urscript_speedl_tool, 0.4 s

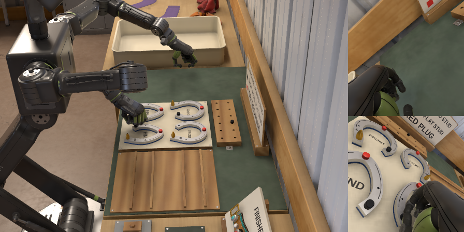R -183 1059 1582, 4 100 -5, 97 -5 -24, 0, tips 17 41 103, 20 51 105, 6 44 68, -10 40 60, -21 39 55. L 12 1032 2006, 0 100 -2, -100 0 -1, 13, tips 17 -27 106, 17 -67 108, 6 -43 74, -10 -40 66, -21 -39 59. Base. Camera 1076, -2 54 84, 100 4 0

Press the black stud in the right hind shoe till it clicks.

speedl(in_tool([-0.002, 0.008, -0.082, 0.00, 0.00, 0.00]), a=5) # right
rq_move(255) # right
set_thumb([0.000, 0.000, 0.000]) # right
set_index([0.000, 0.000, 0.000]) # right
set_middle([0.000, 0.000, -0.007]) # right
set_ring([0.000, 0.001, -0.003]) # right
set_little([0.000, 0.002, -0.003]) # right
speedl(in_tool([-0.001, -0.006, 0.004, 0.00, 0.00, 0.00]), a=5) # left
rq_move(220) # left
set_thumb([0.000, 0.000, 0.000]) # left
set_index([0.000, 0.000, 0.000]) # left
set_middle([0.000, 0.000, 0.000]) # left
set_ring([0.000, 0.000, 0.000]) # left
set_little([0.000, 0.000, 0.000]) # left
set_base([0.000, 0.000, 0.000])
